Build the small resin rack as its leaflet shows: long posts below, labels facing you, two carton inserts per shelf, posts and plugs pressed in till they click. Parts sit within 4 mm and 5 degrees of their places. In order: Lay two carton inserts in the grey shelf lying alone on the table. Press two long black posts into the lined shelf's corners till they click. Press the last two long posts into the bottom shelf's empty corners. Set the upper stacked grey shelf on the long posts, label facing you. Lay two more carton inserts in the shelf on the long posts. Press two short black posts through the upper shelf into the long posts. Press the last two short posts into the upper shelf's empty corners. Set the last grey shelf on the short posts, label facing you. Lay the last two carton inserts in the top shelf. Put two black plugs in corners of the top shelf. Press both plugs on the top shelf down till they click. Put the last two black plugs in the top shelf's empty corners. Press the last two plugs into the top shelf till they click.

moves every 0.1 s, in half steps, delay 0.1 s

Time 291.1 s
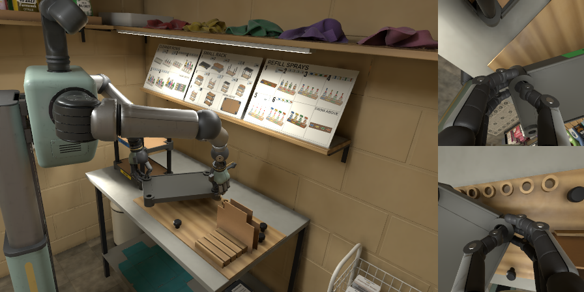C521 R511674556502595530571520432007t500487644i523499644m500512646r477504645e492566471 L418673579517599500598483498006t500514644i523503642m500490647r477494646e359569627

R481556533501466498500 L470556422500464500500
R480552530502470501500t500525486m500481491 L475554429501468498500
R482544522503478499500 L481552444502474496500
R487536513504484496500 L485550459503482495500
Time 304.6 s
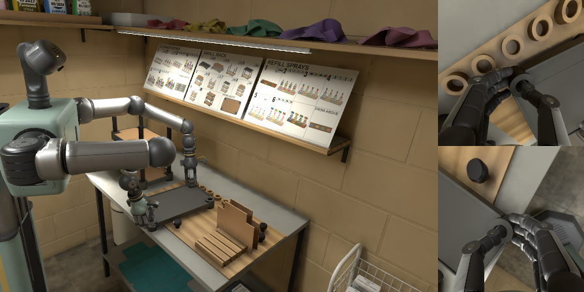C521 R437695519528595515474523406011t500484645i523505646m500513647r477506647e459586463 L477692609511597477515476404010t500516645i523494646m500488647r477495646e401592619

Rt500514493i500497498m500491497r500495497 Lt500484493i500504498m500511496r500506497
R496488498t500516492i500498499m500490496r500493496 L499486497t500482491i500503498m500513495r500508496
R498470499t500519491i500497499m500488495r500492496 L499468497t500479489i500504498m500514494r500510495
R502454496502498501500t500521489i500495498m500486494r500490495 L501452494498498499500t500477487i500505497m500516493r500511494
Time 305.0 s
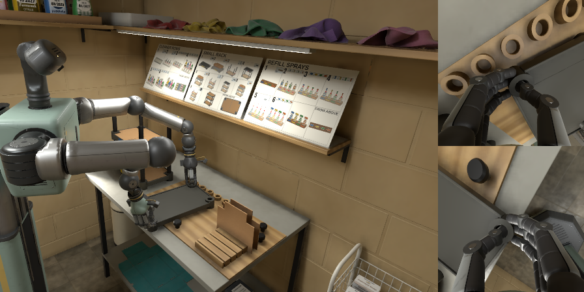C521 R437694520528595515474523406007t500487644i523502643m500512646r477505646e459586463 L477692609510597477515476404008t500514644i523499643m500488647r477496646e400591619

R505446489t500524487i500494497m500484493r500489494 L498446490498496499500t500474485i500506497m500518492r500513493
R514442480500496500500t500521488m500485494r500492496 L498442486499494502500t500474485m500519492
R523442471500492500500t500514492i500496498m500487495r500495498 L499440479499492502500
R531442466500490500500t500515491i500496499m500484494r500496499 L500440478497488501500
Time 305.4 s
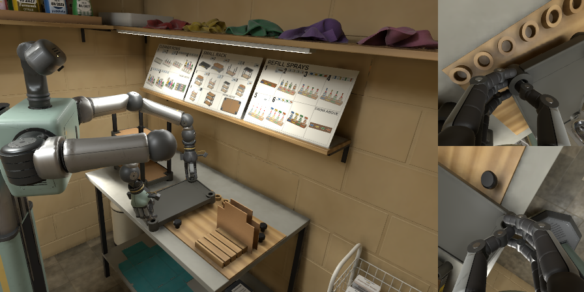C521 R439684518527595516476523406000t500499639i523497641m500509645r477496640e460578458 L477681607511597478517476404007t500513644i523500643m500488647r477496645e399586621

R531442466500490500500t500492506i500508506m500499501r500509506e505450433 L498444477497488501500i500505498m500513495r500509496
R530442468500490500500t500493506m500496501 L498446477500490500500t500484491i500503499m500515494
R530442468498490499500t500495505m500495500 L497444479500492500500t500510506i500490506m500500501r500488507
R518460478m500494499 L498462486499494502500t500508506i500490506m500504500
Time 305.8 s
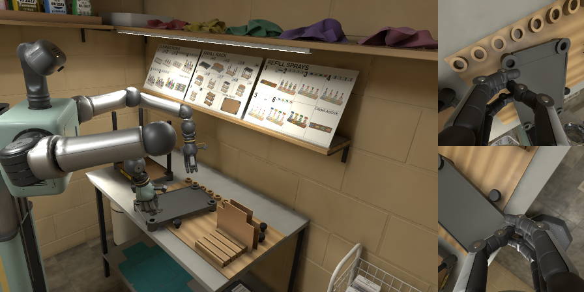C521 R446671511526595518483523404000t500496642i523500645m500510647r477500644e461567444 L477669603513597478525475406000t500500639i523506640m500490646r477508639e396581622

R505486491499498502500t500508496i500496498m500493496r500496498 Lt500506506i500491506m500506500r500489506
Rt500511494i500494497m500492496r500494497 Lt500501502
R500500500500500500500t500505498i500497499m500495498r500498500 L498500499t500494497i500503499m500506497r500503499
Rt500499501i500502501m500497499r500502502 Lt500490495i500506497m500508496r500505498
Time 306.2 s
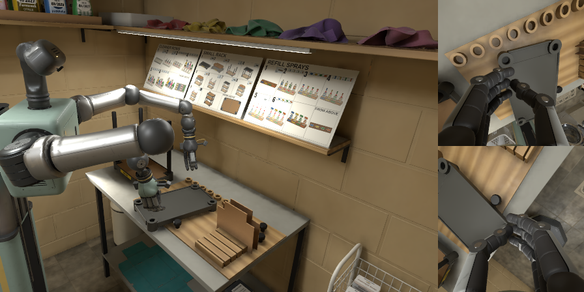C521 R449666508525595518486522403000t500496643i523500645m500509647r477500644e461564438 L477664601513597478528475407000t500507645i523496647m500492648r477497646e396579622

Rt500498501 Lt500497499i500502499m500504498r500502500
R496502498t500498500i500503501 L500494491t500500501i500499501m500503499r500498501
R487518507501504498500t500496500i500506501m500500499r500505500 L508484475501504498500t500504501i500493502m500500499r500494501
R476536517501508498500t500491501i500511501m500504499r500511500 L518474455501508498500t500509501i500488501m500495499r500488501
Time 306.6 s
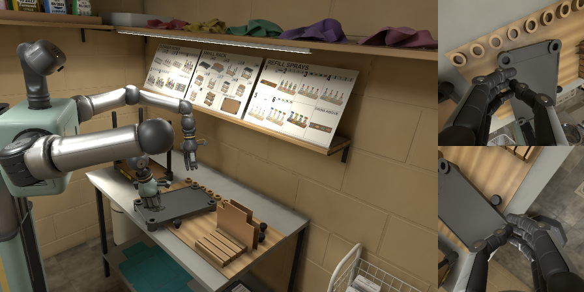C521 R448666508525595518486522403000t500494644i523502646m500509647r477502646e461564438 L477664601513597478528475407000t500506644i523499645m500492648r477499646e396579622

R468550524500512496500t500488501i500514500m500508499r500514500 L527464437501510498500t500512501i500486501m500492499r500486501
R462558526501514494500r500512501 L532462433502510496500i500488501e539468466
R465552520503512495500i500507500m500505500 L522492466502510496500i500493500r500493500e524480479
R471542512502510496500 L509526505500508496500e514508489
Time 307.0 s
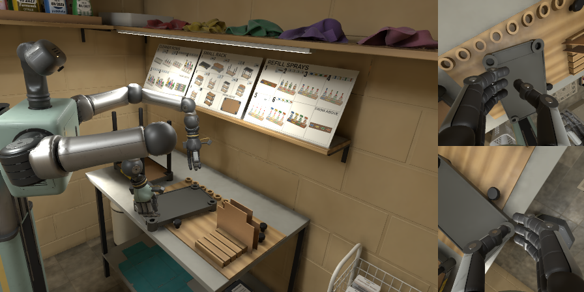C521 R442677514529594516479523405012t500485645i523514646m500515646r477514646e461572453 L483658589513597478521475405012t500515645i523486647m500486647r477486647e402575617

R484524505 L495556538499504497500
R491508500 L488568555500502500500m500499500
R492502503 L486574558
R493502505 L488570550
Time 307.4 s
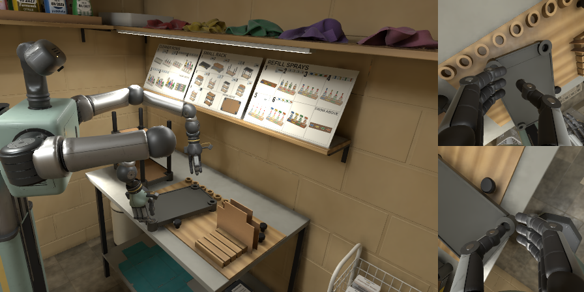C521 R439683516531594515475524406017t500482645i523517646m500517646r477517647e459577461 L483668596513596477517475405017t500518645i523483646m500484647r477483646e402579618

R496502504500502500500 L489552535
R495500502 L492530521
L495512509501500498500
hold
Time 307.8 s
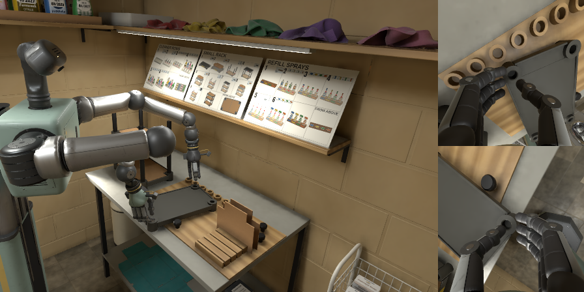C521 R438684517532594515474524406017t500482645i523517646m500517646r477517647e459578463 L482680604513596477517475405017t500518645i523483646m500483647r477483646e402585618

hold
hold
hold
R500516500 L499520497500502500500
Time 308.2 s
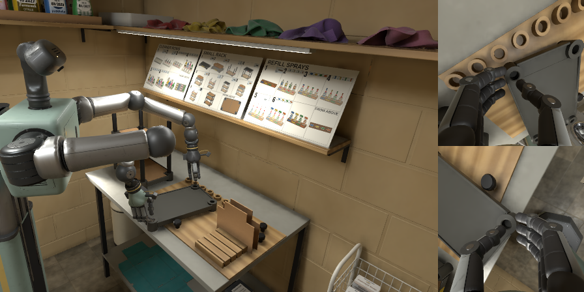C521 R437684517531594515474524406017t500482645i523517646m500517646r477517647e459578463 L482681605513596477516475405017t500518645i523483646m500483647r477483646e401585619

R502532501 L499542497
R503532499 L499542497
R501524498501498498500 L498528499
R499522497 L496522498
